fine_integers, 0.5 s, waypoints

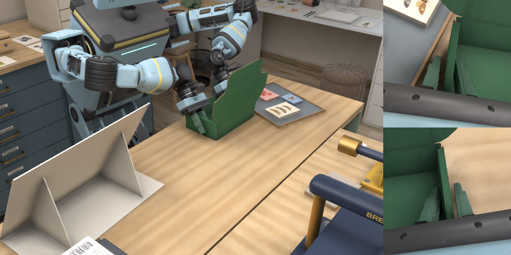R 557 -31 27, 66 -4 -75, 11 -98 14, 24. L 540 191 26, 65 10 -75, 5 -99 -9, 23. Base. Camera 1445 -963 808, -61 60 -52, 70 72 0
55680,-3079,2693,28457,2319,10643,2427,54049,19123,2631,-28467,-233,-10551,2256,0,0,0

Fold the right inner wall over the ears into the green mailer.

55954,-4065,1121,27550,2292,10678,2175,54152,19916,1359,-27114,101,-10218,2239,-6,-8,-3
